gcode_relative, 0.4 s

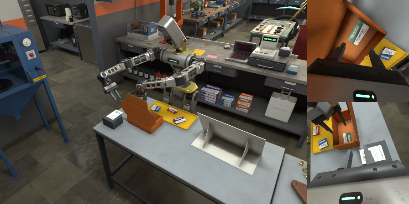R 598 -192 1002, -1 70 -72, 100 2 0, 34. L 504 -21 926, 0 0 -100, -94 -33 0, 71. Base. Camera 1460 919 1883, -63 -54 -56, -64 77 -3

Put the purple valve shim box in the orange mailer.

T2 G91 G1 X-48.7 Y67.7 Z-8.5 A0.0 B0.0 C12.2 S73.6
